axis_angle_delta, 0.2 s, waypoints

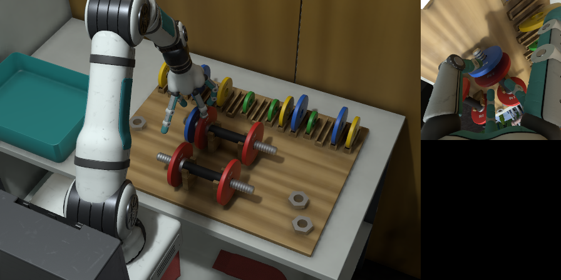R 606 98 159, 14 -15 -98, -1 -99 15, 61, tips 0 -38 147, 112 -36 130, 22 30 146, -24 32 147, -112 -36 130. Base. Camera -482 -537 1354, 60 33 -73, 45 -89 -3

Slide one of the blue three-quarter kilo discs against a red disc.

position: 0.0 -0.9 -0.3; rotation: -0.59 0.80 -0.12 4.1; gripper: 6.3; thumb: 0.0 -0.1 0.0; index: 0.2 -0.1 -0.2; middle: 0.1 0.2 0.0; ring: 0.0 0.0 0.0; little: 0.0 0.0 0.0
base: 0.0 0.0 0.0
